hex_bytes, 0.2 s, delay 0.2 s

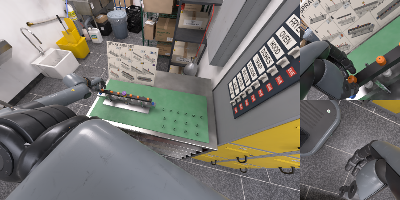R 272 918 -273, -40 62 -67, 31 78 54, 32, tips 17 23 124, 26 71 125, 6 71 124, -15 71 121. L -333 598 471, 2 100 4, -23 4 -97, 17, tips 16 -30 123, 25 -64 125, 6 -63 124, -13 -41 58. Base. Head 31 57. Camera 1619, 0 84 54, 100 0 0

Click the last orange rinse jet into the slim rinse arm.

800800800800800800AD28008008008008008008008008008008008008027FD7E5800800800D09800800800800800800800800800801805818800800800800800
